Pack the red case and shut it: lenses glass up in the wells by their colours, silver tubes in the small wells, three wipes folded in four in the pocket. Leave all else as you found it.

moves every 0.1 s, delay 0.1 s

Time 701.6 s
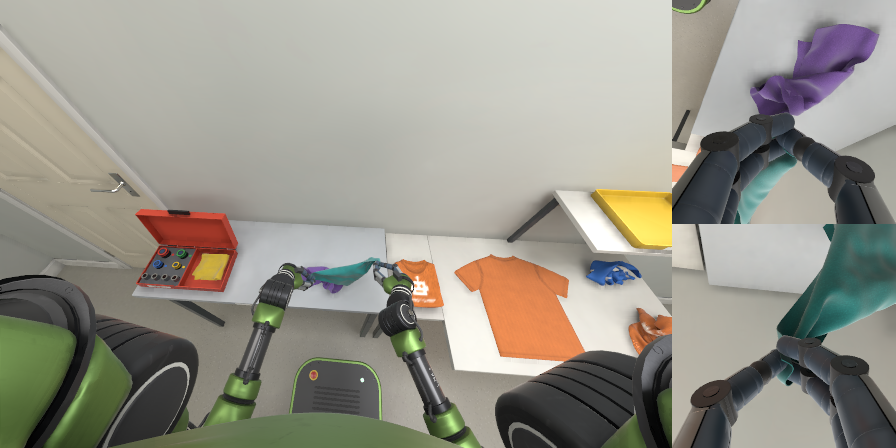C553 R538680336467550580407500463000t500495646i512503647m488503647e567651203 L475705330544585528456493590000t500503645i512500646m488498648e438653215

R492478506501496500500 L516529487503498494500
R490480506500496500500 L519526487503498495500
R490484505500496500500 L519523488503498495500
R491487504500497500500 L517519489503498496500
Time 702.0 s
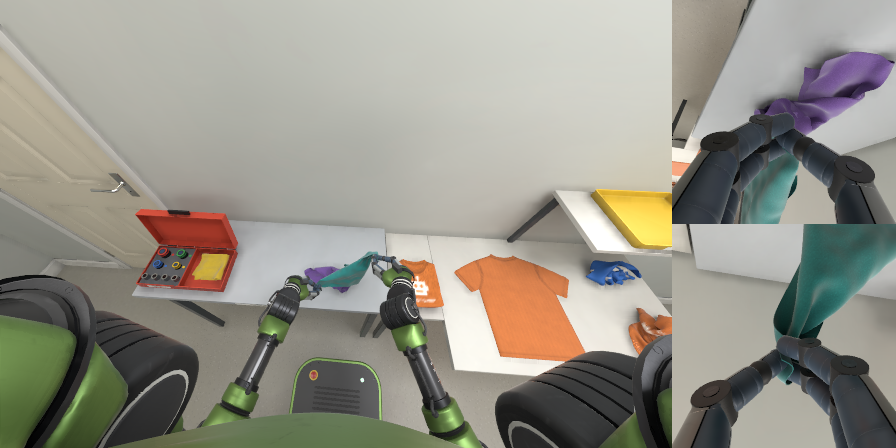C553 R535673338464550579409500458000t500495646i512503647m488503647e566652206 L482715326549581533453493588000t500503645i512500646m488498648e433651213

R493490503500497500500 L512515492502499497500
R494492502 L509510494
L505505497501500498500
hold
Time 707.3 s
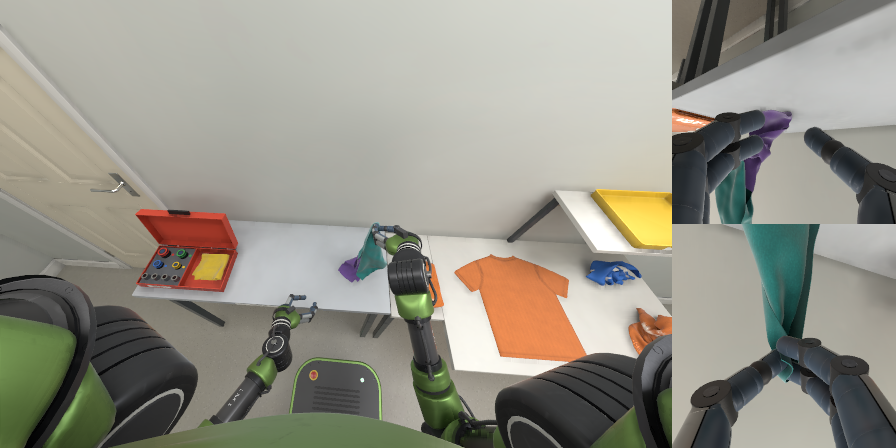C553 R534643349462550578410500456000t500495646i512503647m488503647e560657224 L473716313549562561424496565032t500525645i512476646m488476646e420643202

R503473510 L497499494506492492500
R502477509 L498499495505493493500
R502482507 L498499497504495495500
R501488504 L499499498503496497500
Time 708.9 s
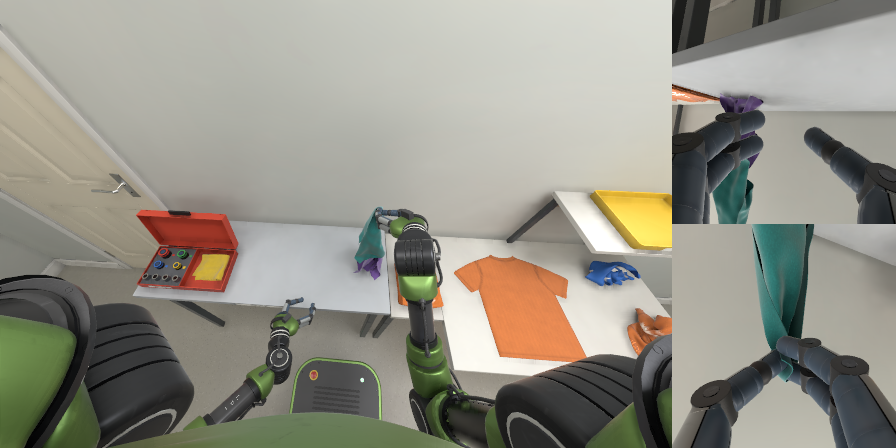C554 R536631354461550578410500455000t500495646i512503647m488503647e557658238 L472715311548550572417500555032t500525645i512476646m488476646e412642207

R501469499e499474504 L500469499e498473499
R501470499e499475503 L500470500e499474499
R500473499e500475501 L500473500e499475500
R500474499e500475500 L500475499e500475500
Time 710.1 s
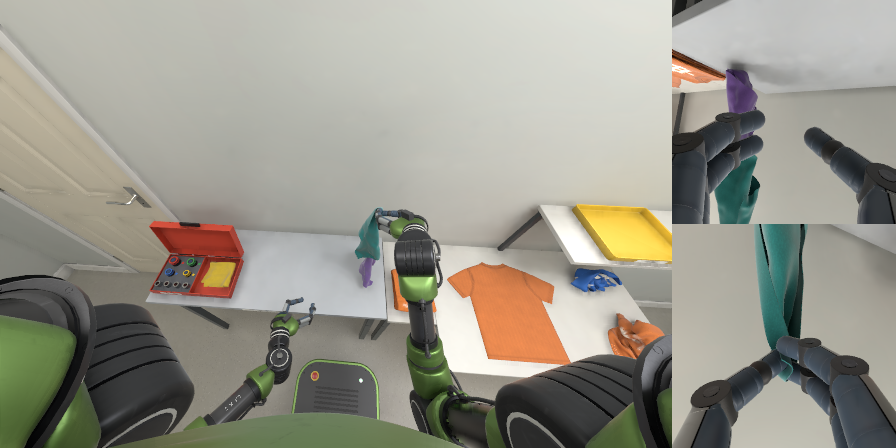C553 R536629358463550578410500457000t500495646i512503647m488503647e556656242 L472713317549550572417500556032t500525645i512476646m488476646e410639213

hold
R500499499
hold
hold
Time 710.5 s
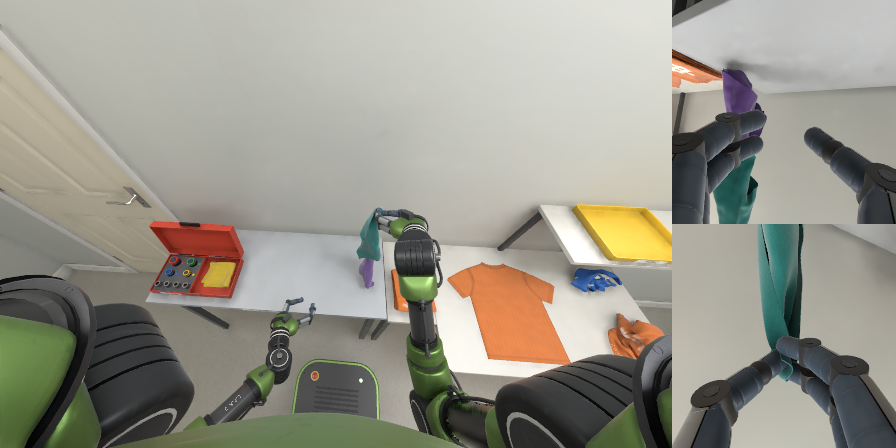C553 R536629358463550578410500457000t500495646i512503647m488503647e556656242 L472713317549550572417500556032t500525645i512476646m488476646e410639213

hold
hold
hold
hold
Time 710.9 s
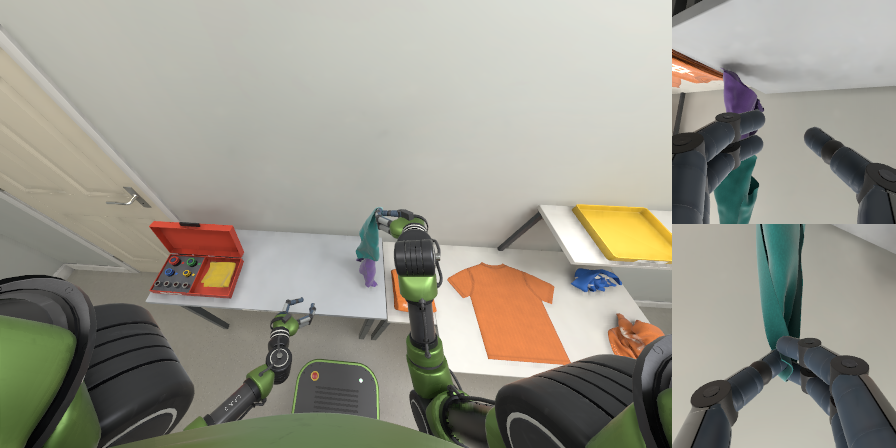C553 R536629358463550578410500457000t500495646i512503647m488503647e556656242 L472713317549550572417500556032t500525645i512476646m488476646e410639213

hold
hold
hold
hold
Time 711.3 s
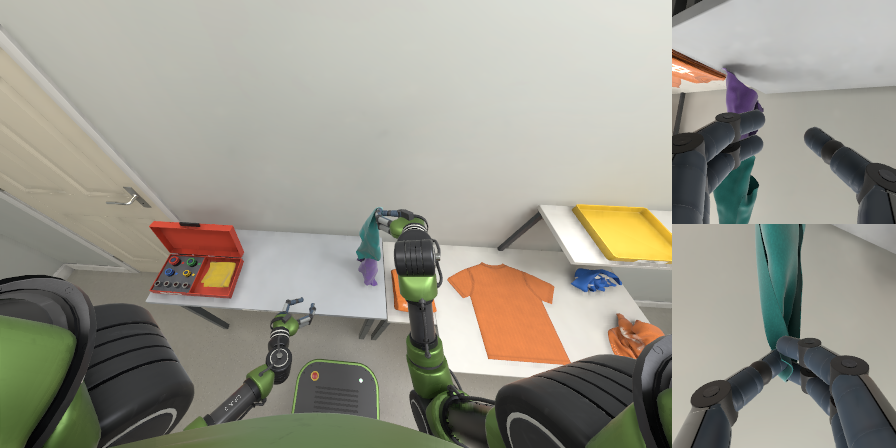C553 R536629358463550578410500457000t500495646i512503647m488503647e556656242 L472713317549550572417500556032t500525645i512476646m488476646e410639213

hold
hold
hold
hold
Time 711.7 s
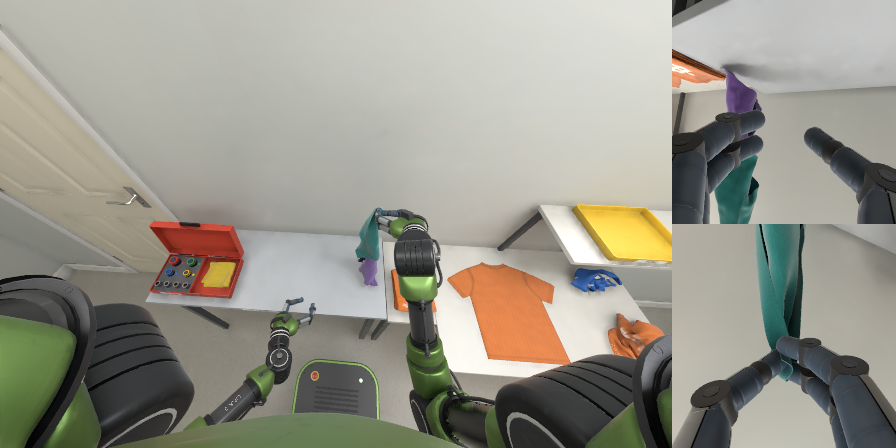C553 R536629358463550578410500457000t500495646i512503647m488503647e556656242 L472713317549550572417500556032t500525645i512476646m488476646e410639213

hold
hold
hold
hold
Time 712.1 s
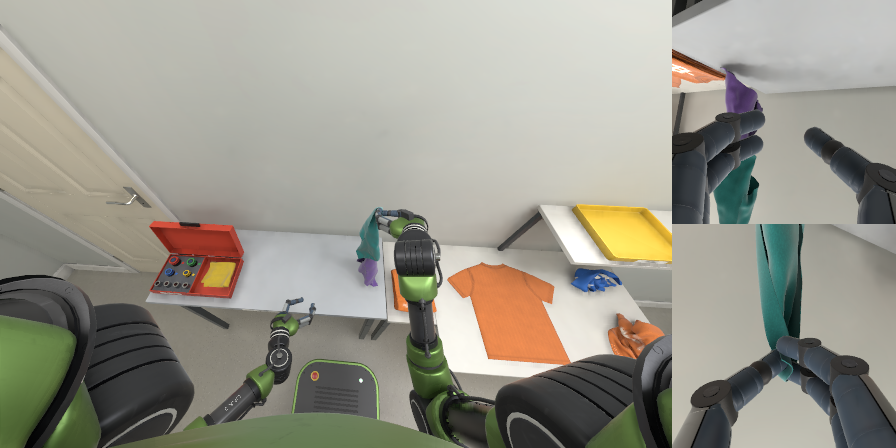C553 R536629358463550578410500457000t500495646i512503647m488503647e556656242 L472713317549550572417500556032t500525645i512476646m488476646e410639213

hold
hold
hold
hold
R497502499499499499500 L500500498
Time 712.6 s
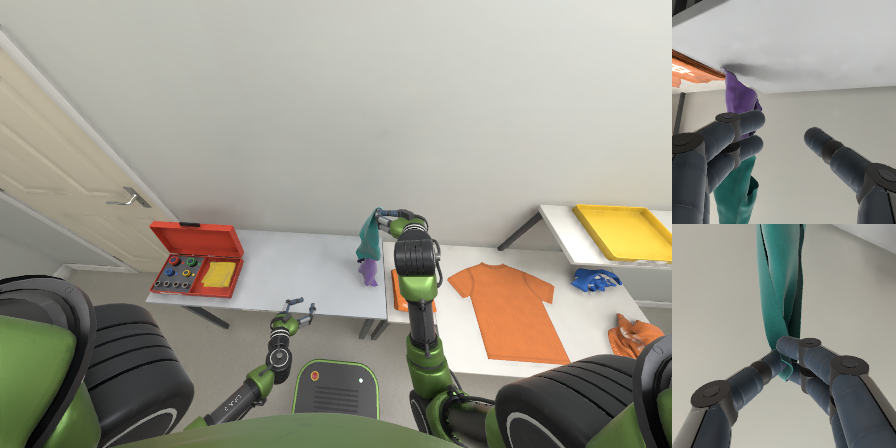C553 R536629358463550578410500457000t500495646i512503647m488503647e556656242 L472713317549550572417500556032t500525645i512476646m488476646e410639213

R493506499498497497500
R488511498497495495500 L500501497500499500500
R484515498495494494500 L499502497
R479518498494493493500 L499502496
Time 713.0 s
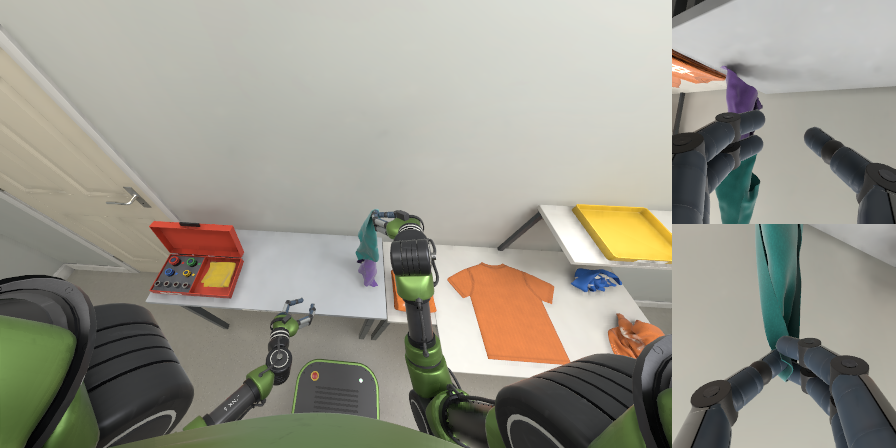C553 R533632358462554575412502453000t500495646i512503647m488503647e556656242 L472713316549550572417500556032t500525645i512476646m488476646e409639213

R477520498493492492500 L499502496500499500500
R476521498493491491500 L499502496
R476521498493491491500 L499502496500499500500
R476521498493492491500 L499502495
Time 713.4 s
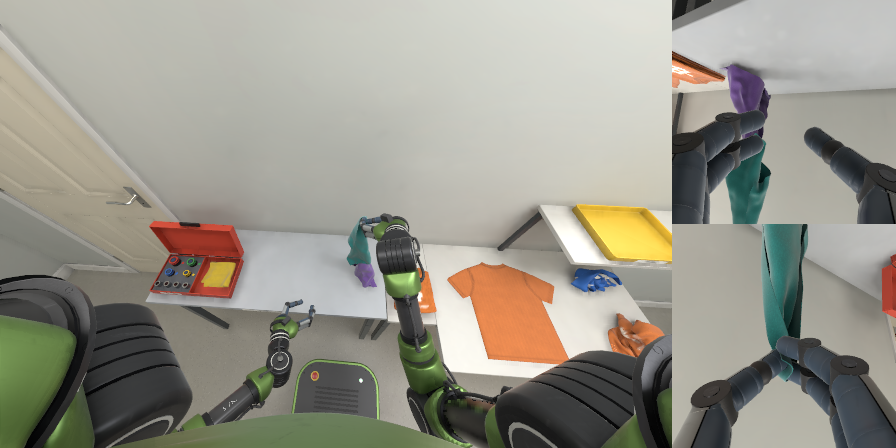C553 R525640357461564566417507445000t500495646i512503647m488503647e555656244 L471714315548550572417500555032t500525645i512476646m488476646e407639215

R476521497493492491500 L500502495500499501500
R476521497493491491500 L499502496
R476521497493491491500 L499502496500499500500
R476521497492491491500 L499502496
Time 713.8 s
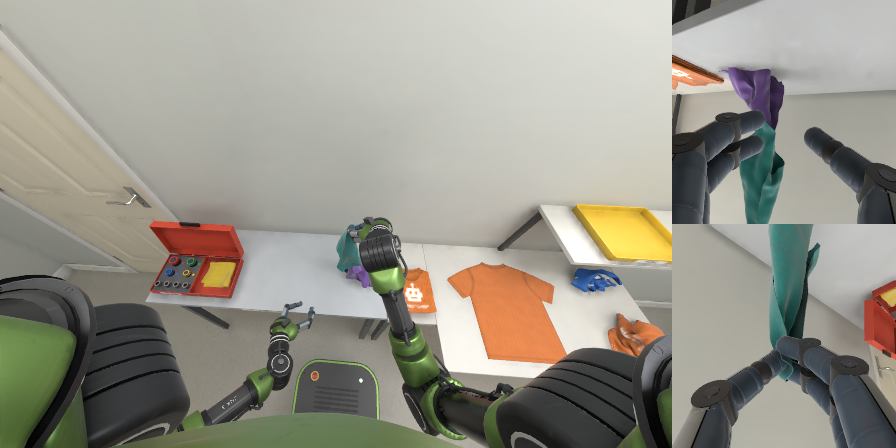C553 R516648357462574556424511435000t500495646i512503647m488503647e554656247 L471715313547550573416500554032t500525645i512476646m488476646e405639218

R476521497492491491500 L500501496500499500500
R476520496491490490500 L500501496500498500500
R476520495490489490500 L500502497
R477519495490489490500 L499502497
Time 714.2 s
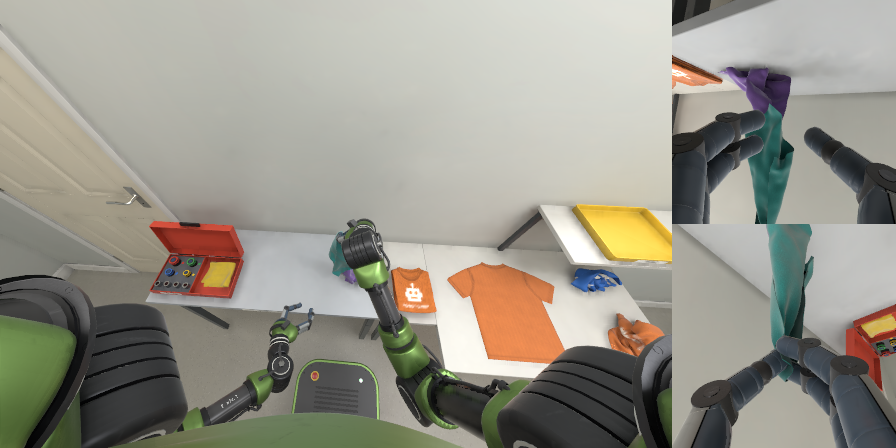C553 R506657355467585542435512425000t500495646i512503647m488503647e550655253 L471716312546550574415500553032t500525645i512476646m488476646e402639222

R477520494490489491500 L499502497500499500500
R477520494490489491500 L500501497
R477520494490489491500 L500501497500498500500
R477519494490489490500 L500501497
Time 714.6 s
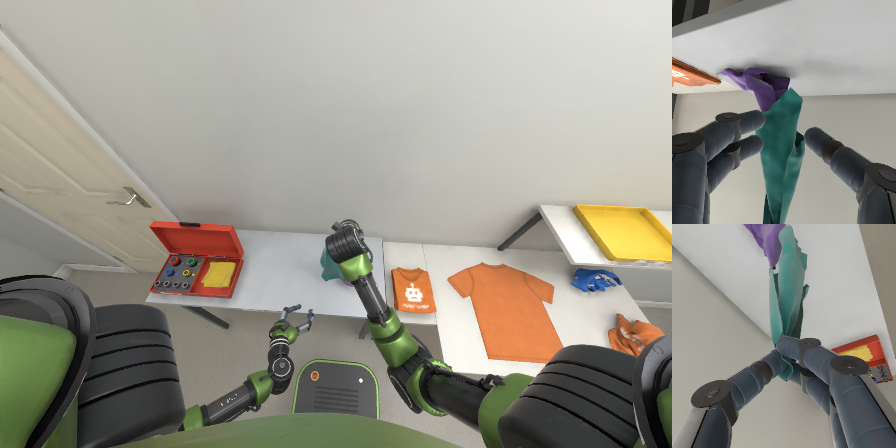C553 R497665353473593526447508415000t500495646i512503647m488503647e545653259 L470717311545550574414500551032t500525645i512476646m488476646e401639224

R476519494490489490500 L500502497
R476520495490489491500 L500502497500499500500
R476520495490490491500 L500502497
R479518495491491492500 L500501497500499500500
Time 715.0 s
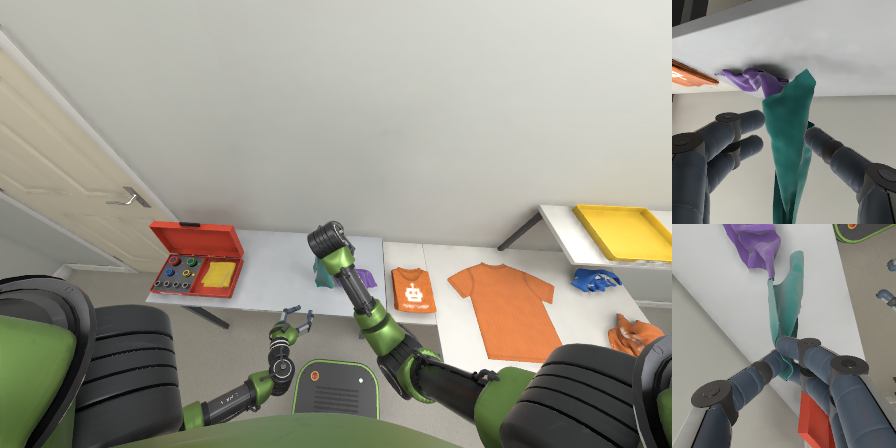C553 R489672351482598511460503408000t500495646i512502647m488503647e539651265 L470717311544550575413500550032t500525645i512476646m488476646e400639226

R482515495493492493500 L500501497500499501500
R487511495495493494500
R491507496496495496500 L501501498500499500500
hold
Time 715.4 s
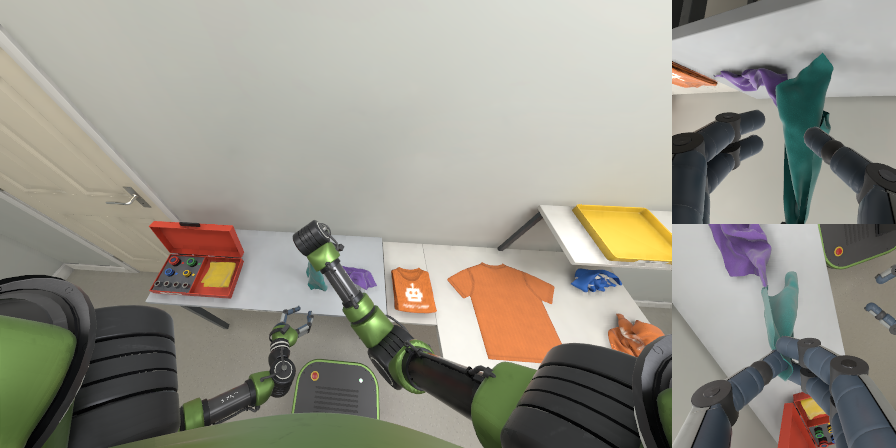C553 R484677350489599503468499405000t500495646i512502647m488503647e536650268 L470718310543550575413500549032t500525645i512476646m488476646e399639228

hold
R501500499
hold
hold
